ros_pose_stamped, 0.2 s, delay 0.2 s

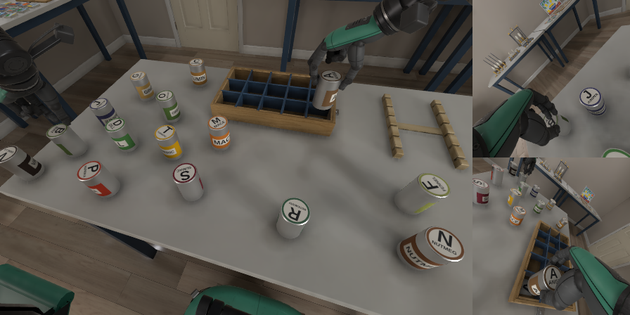R 627 -43 958, 2 1 -100, 25 97 1, 43, tips 15 17 124, 24 74 126, 6 75 125, -10 43 56, -22 42 51. L 386 548 931, 1 1 -100, -25 -97 -1, 17, tips 15 -30 124, 24 -63 126, 6 -63 125, -10 -40 66, -21 -39 59. Base. Head 17 43. Camera 152 24 1243, 57 21 -79, 29 -96 -5
right_pose: {position: {x: 0.6268, y: -0.0426, z: 0.9578}, orientation: {x: 0.124, y: 0.992, z: 0.005, w: 0.008}}
right_gripper: {position: 0.0429}
right_thumb: {thumb_x: 0.0147, thumb_y: 0.0166, thumb_z: 0.1240}
right_index: {index_x: 0.0237, index_y: 0.0737, index_z: 0.1256}
right_middle: {middle_x: 0.0064, middle_y: 0.0754, middle_z: 0.1253}
right_ring: {ring_x: -0.0101, ring_y: 0.0431, ring_z: 0.0558}
right_little: {little_x: -0.0218, little_y: 0.0415, little_z: 0.0507}
left_pose: {position: {x: 0.3857, y: 0.5481, z: 0.9309}, orientation: {x: -0.992, y: 0.124, z: -0.006, w: 0.007}}
left_gripper: {position: 0.0173}
left_thumb: {thumb_x: 0.0147, thumb_y: -0.0304, thumb_z: 0.1244}
left_index: {index_x: 0.0239, index_y: -0.0626, index_z: 0.1255}
left_middle: {middle_x: 0.0059, middle_y: -0.0629, middle_z: 0.1251}
left_ring: {ring_x: -0.0100, ring_y: -0.0404, ring_z: 0.0659}
left_little: {little_x: -0.0210, little_y: -0.0394, little_z: 0.0592}
base: {forward: 0.0000, left: 0.0000, turn_left: 0.000}
head: {pan: 0.298, tilt: 0.751}

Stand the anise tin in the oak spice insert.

right_pose: {position: {x: 0.6270, y: -0.0426, z: 0.9583}, orientation: {x: 0.124, y: 0.992, z: 0.005, w: 0.008}}
right_gripper: {position: 0.0277}
right_thumb: {thumb_x: 0.0159, thumb_y: 0.0324, thumb_z: 0.1213}
right_index: {index_x: 0.0225, index_y: 0.0651, index_z: 0.1238}
right_middle: {middle_x: 0.0064, middle_y: 0.0669, middle_z: 0.1232}
right_ring: {ring_x: -0.0102, ring_y: 0.0428, ring_z: 0.0558}
right_little: {little_x: -0.0213, little_y: 0.0413, little_z: 0.0510}
left_pose: {position: {x: 0.3676, y: 0.5706, z: 0.9312}, orientation: {x: -0.992, y: 0.130, z: -0.001, w: 0.004}}
left_thumb: {thumb_x: 0.0148, thumb_y: -0.0298, thumb_z: 0.1244}
left_index: {index_x: 0.0238, index_y: -0.0627, index_z: 0.1255}
left_middle: {middle_x: 0.0059, middle_y: -0.0635, middle_z: 0.1251}
left_little: {little_x: -0.0207, little_y: -0.0394, little_z: 0.0592}
base: {forward: -0.0001, left: 0.0000, turn_left: 0.000}
head: {pan: 0.296, tilt: 0.748}
